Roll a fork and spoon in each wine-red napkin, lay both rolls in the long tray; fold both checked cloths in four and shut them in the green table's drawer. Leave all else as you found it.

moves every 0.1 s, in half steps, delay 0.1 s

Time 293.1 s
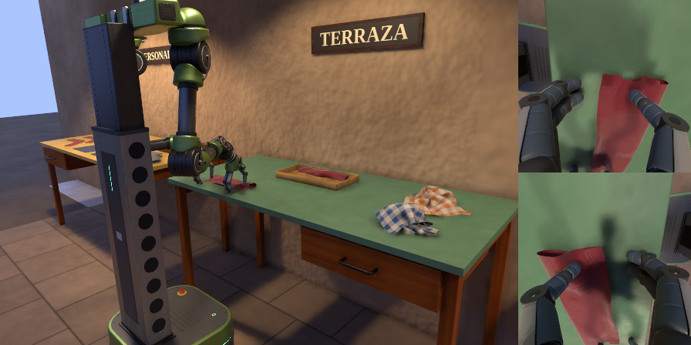C515 R476632678509599510428514431068t500456646i512541646m488542646e439576577 L432632720509599511564486576068t500545645i512458647m488460647e334574674

Ri500509499 Lm500496499
Ri500506500 Li500499500m500497500
Ri500504500m500502500
Ri500501501 Lm500499500
Rm500500501
Ri500500501m500499501
Ri500499501m500497501
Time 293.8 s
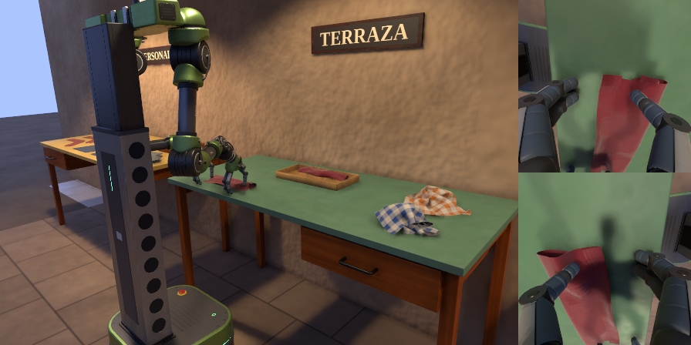C515 R476632678509599510428513431076t500455645i512548646m488549646e439576577 L432632720509599511564486576073t500546645i512455646m488455646e334574674

R500500497i500498501m500497501 L499496499
R500494497i500498501m500496501 L499492499
R500488497i500497500m500496500 L499486499
R499480499500500500500 L499480499499500501500m500501500
R499476499i500498500m500499500 L500474497
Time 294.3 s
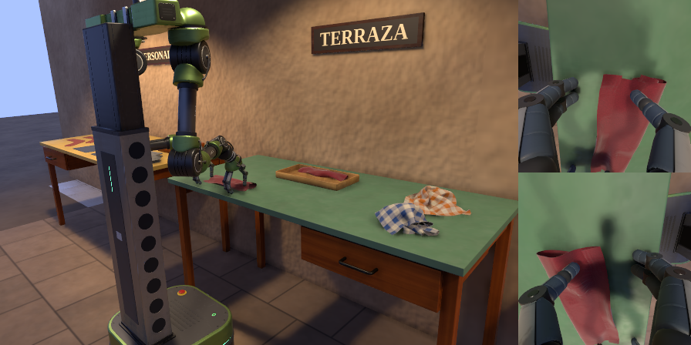C515 R476631678509599510428513432073t500455645i512546647m488545647e439576576 L431631720509599511564486576073t500546645i512455646m488455646e333574674

R499472504499500501500 L503472500497500503500
R503472511497500503500 L510472501497500503500
R506472523496500504500 L521474507496500504500
R512476534494500506500 L533474512494500506500
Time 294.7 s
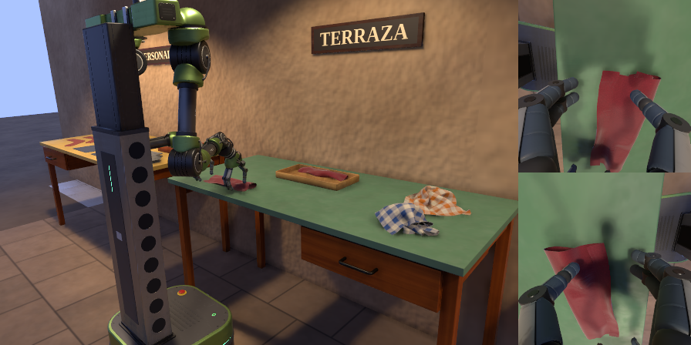C515 R476627678509599509428513431072t500455645i512545647m488544647e439576577 L432627720508599510564488576073t500546645i512455646m488456646e334574674

R516478547493500507500 L543478517492500506500
R519484555493500507500 L551484519492500506500
R520490559493500507500 L554490519492500506500
R519496561493500507500 L557496519493500507500
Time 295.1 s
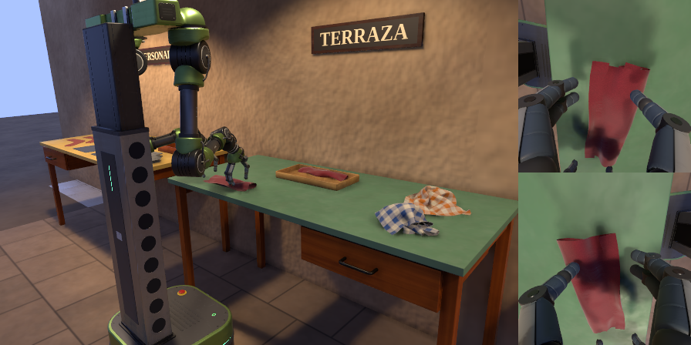C515 R478624685505600506428508431072t500455645i512544647m488544647e440579587 L438624722505600506564492576073t500546645i512455646m488456646e343578676

R518500556493500507500 L554500519494500506500
R516502552494500506500 L548504516494500506500
R512504542496500504500 L538504512
R509504531 L528504508497500503500
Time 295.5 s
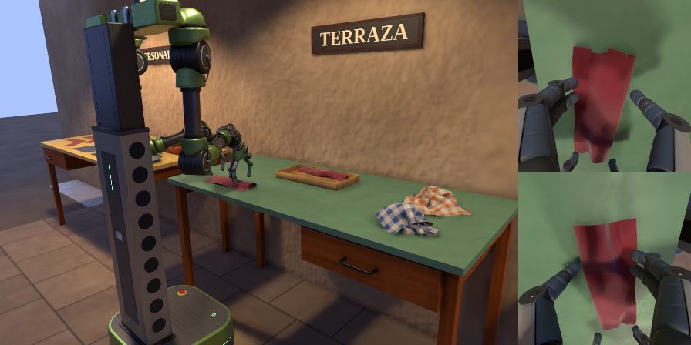C515 R481624694501600502428502431072t500455645i512544647m488544647e443581599 L447624725501600502565498576073t500546645i512455646m488456646e355580680

R504502518499500501500 L518502504
hold
R500500503
hold
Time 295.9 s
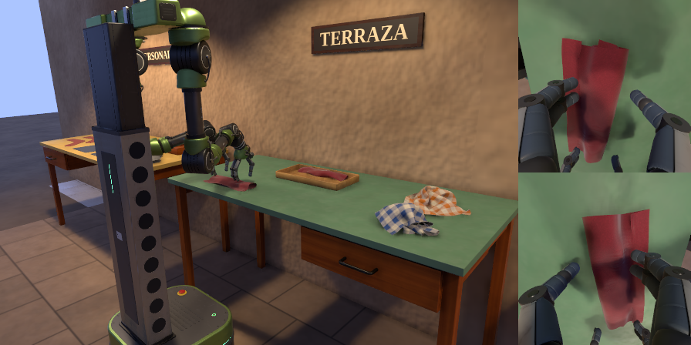C515 R482624698500600500428500431072t500455645i512544647m488544647e445581604 L451624727500600501565500576073t500546645i512455646m488456646e360581682

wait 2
R499504499 L500504500
R499510501500498500500 L501512501500502500500
R499522501 L503522503
R499528501 L504530504
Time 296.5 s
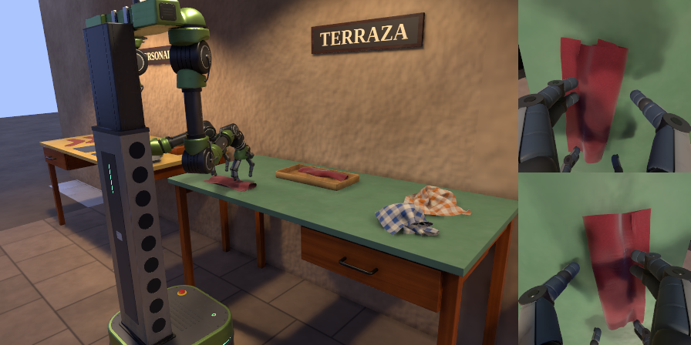C515 R482625699500600500428500431072t500455645i512544647m488544647e445581604 L451625727500600501565500576073t500546645i512455646m488456646e360581682

R499532501500498500500 L504532504500502500500
R499528501 L503530503
R499526501 L501524501
R500520500 L500520500
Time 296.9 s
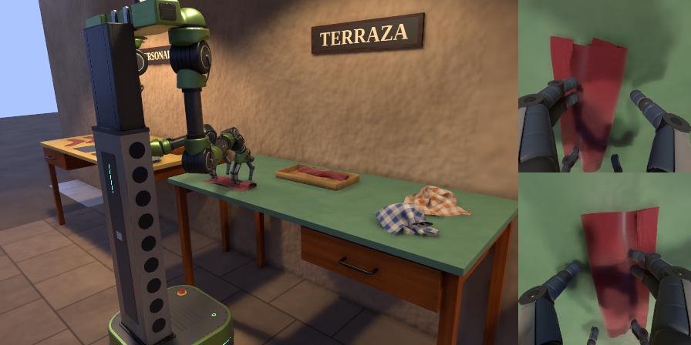C515 R482630699500600500429500430072t500455645i512544647m488544647e445581604 L452630728499600501566500575073t500546645i512455646m488456646e360581682

R499516499 L499516499
R499512499 L499512499
L499508499
hold
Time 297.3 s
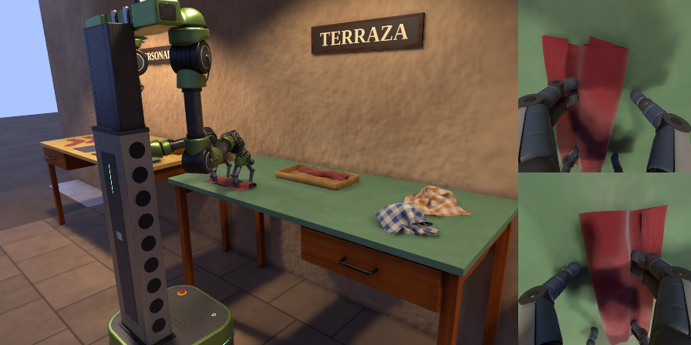C515 R482633699500600500429500430072t500455645i512544647m488544647e445581604 L452633728499600501566500575073t500546645i512455646m488456646e360581682

hold
hold
R497500497t500504500i500496500m500496500 L497498497t500495500i500504500m500504500
R494500494t500505500i500495500m500495500 L494498494i500505500m500505500
R493500493t500505500 L493498493t500495500i500505500m500505500
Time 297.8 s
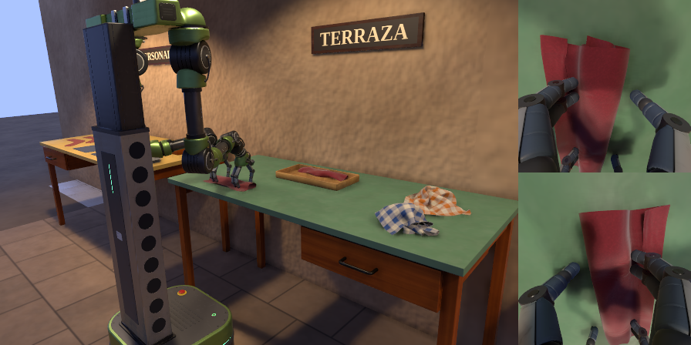C515 R482633699500600500429500430071t500456645i512544647m488544647e445581604 L452634728499600501566500575071t500545645i512456646m488457646e360581682

R494500492t500505500i500495500m500495500 L493498493t500495500i500505500m500505500
R494500492t500505500i500495500m500495500 L493498493t500495500i500505500m500505500
R494500492t500505500i500495500m500495500 L493500493t500495500i500505500m500505500
R493500493t500505500i500495500m500495500 L493500493t500495500i500505500m500505500
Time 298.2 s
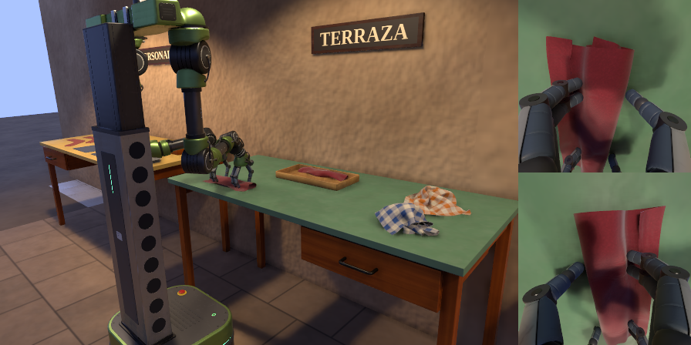C515 R481633698499600500429500430059t500462645i512538647m488538647e445581603 L451633727500600501566500575059t500538645i512462646m488463646e359581682

R493500493t500505500i500495500m500495500 L494500492t500495500i500505500m500505500
R493500493t500505500i500495500m500495500 L494498492t500495500i500505500m500505500
R493500493t500505500i500495500m500495500 L493498493t500495500i500505500m500505500
R493500493t500505500i500495500m500495500 Lt500495500i500505500m500505500
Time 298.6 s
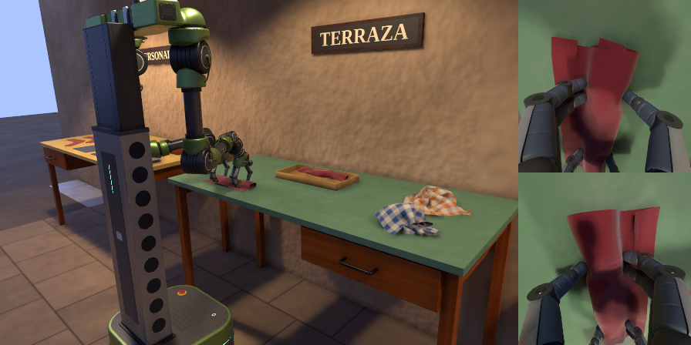C515 R480633697500600500429500430048t500468646i512533647m488533647e444581602 L450633726500600501566500575048t500533645i512468647m488468647e358581682

R494500492t500505500i500495500m500495500 L496500496t500495500i500505500m500505500
R494500492t500505500i500495500m500495500 Lt500495500i500505500m500505500
R494500492t500505500i500495500m500495500 Lt500495500i500505500m500505500
Rt500505500i500495500m500495500 Lt500495500i500505500m500505500
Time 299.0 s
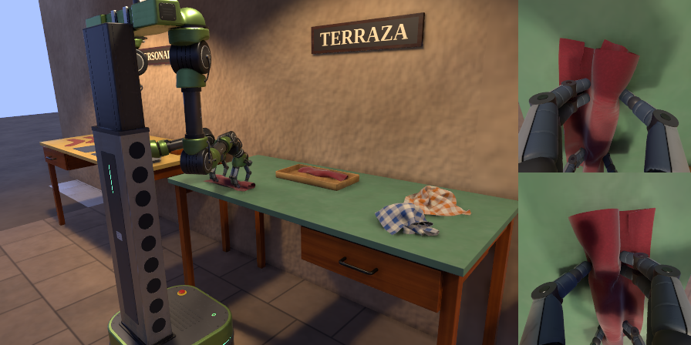C515 R479633696500600500429500430037t500473646i512528647m488528647e444581601 L449633725500600501566500575038t500528646i512473647m488473647e357581681

Rt500505500i500495500m500495500 Lt500495500i500505500m500505500
Rt500506500i500495500m500495500 Lt500494500i500505500m500506500
Rt500504500i500494500m500494500 Lt500494500i500505500
Rt500502499 Lt500494500i500505500m500507500
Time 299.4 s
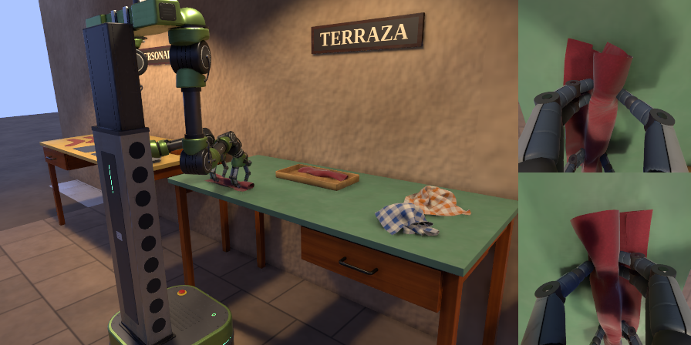C515 R479633696500600500429500430031t500476646i512525647m488524647e444581600 L449633725499600501566500575031t500524646i512478647m488475647e357581681

Ri500498499m500493499 Lt500500499i500506500m500507499
Rt500501499m500493499 Li500506499m500507499
Rm500493499 Li500506499m500507499
Li500506500m500506500
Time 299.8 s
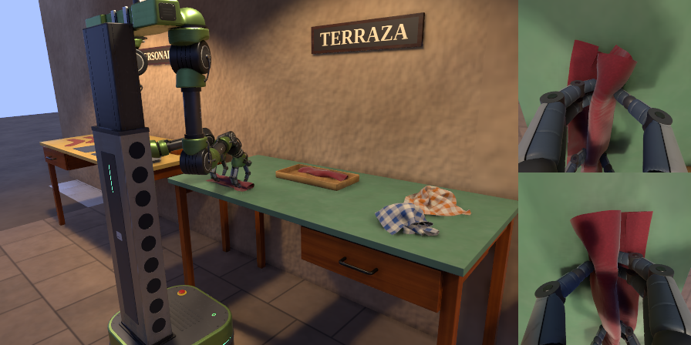C515 R479633696500600500429500430028t500476646i512522647m488520647e444581600 L449633725499600500566500575023t500522646i512483647m488481647e357581681

Rt500503499i500498500m500497499 Lm500506500
Rt500508498i500495499m500494498 Li500505500m500507499
Rt500512496i500492498m500491497 Lt500499500i500506500m500507499
Rt500512496i500492497 Li500506499m500507499
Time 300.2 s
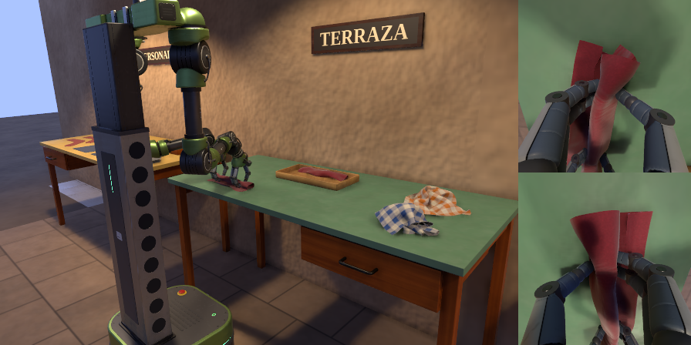C515 R479633696500600500429500430026t500477645i512521647m488519647e444581600 L449633725500600500566500575020t500524646i512488647m488485648e357581681

Rt500506498i500495499m500494498 Li500506499m500507499
R500502500t500502500i500497500m500496499 Lt500499500i500507499m500508499
R500500500t500502500 L500496500m500503499
R500496500 L500492500i500506500
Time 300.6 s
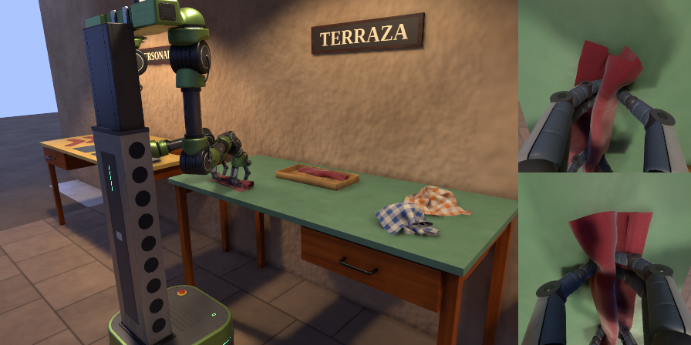C515 R479633696500600500429500430020t500481644i512520646m488517646e444581600 L449633725500600501566500575018t500525646i512493647m488488648e357581681

R499488499t500503500i500497499m500496499 L500486500t500496499i500503499m500505498
R499482499i500497499m500496499 L500480500t500492498i500505497m500508497
R499476499t500505499i500496499m500495499 L499476499t500488496i500507496m500511496
R499470499t500505499i500496499m500495499 L499470499t500488496i500507496m500511496
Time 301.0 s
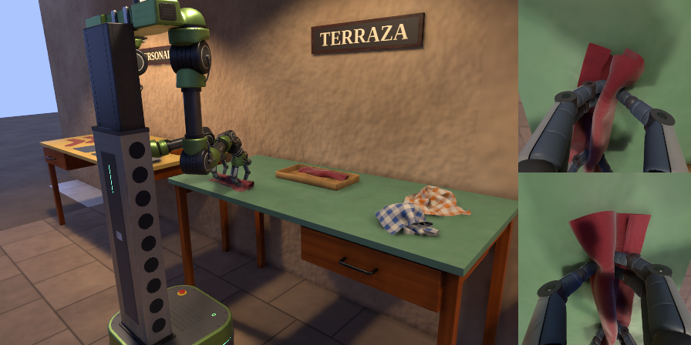C515 R479632696500600500429500430018t500482645i512518646m488515646e444581600 L449632725499600501566500575013t500523646i512497647m488490647e357581681

R499462499t500505498i500495499m500495499 L499462499
R500454500t500505498i500495499m500495499 L499454499t500494498i500505498m500506498
R500446500t500505499i500495499m500495499 L499446499
R499442499t500505499i500496499m500496499 L499442499i500506498
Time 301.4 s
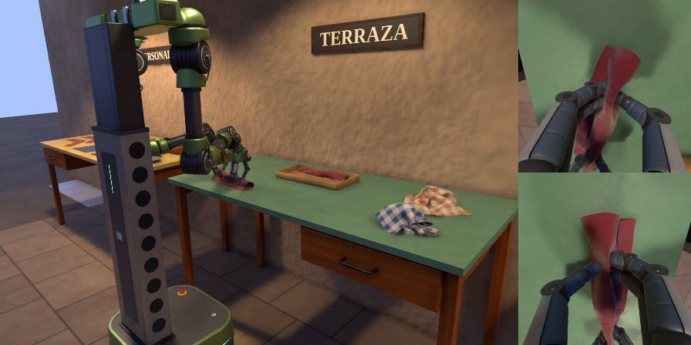C515 R479626696500600500429500430007t500488643i512513645m488509645e444581601 L449626725500600501566500575000t500516643i512500645m488498645e358581682

R499438499t500504499i500496499m500496499 L499438499
R497438497t500504499i500496499m500497499 L500438497
R499440499m500497499 L500440497
R499446499 L499446499t500494498
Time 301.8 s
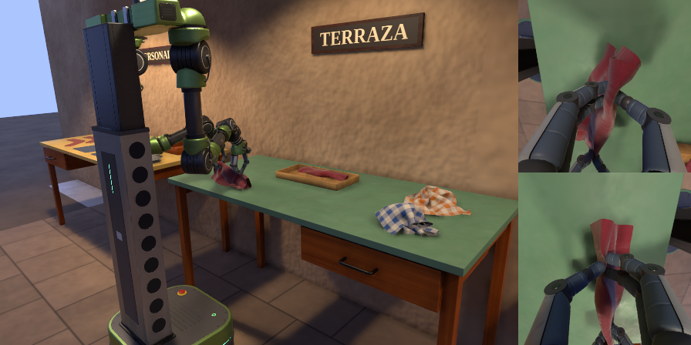C515 R479617696500600500429500430000t500492642i512509644m488506644e444581602 L449617725500600501566500575000t500516643i512501645m488499645e359581682

R499458499t500503499i500498500m500497499 L499456499
R499470499m500496499 L499470499
L499482499
Ri500499500
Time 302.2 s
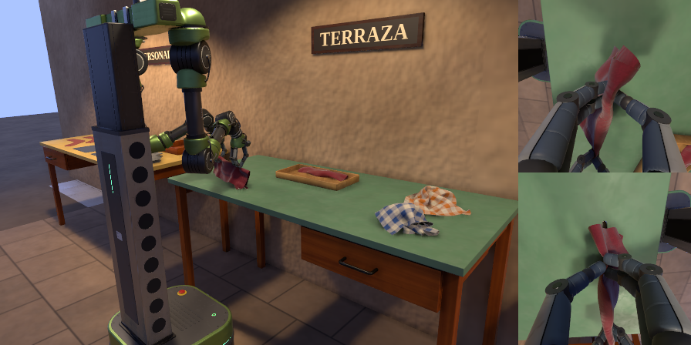C515 R479609696500600500429500430000t500493642i512507644m488506644e445581604 L449609725500600501566500575000t500516643i512501645m488499645e361581683

Rt500503499i500499500
hold
Rt500504499i500499500m500495499
hold
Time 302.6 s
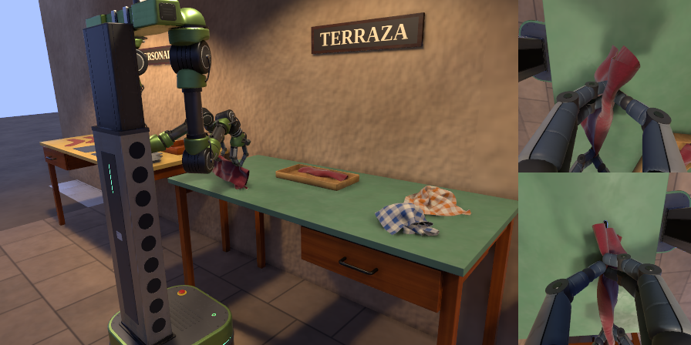C515 R479609696500600500429500430000t500493642i512506644m488506645e445581605 L449608725500600501566500575000t500516643i512501645m488499645e362581683

Ri500499500
Ri500498500m500494498
Rt500505499
R500500500t500505498 L499502499
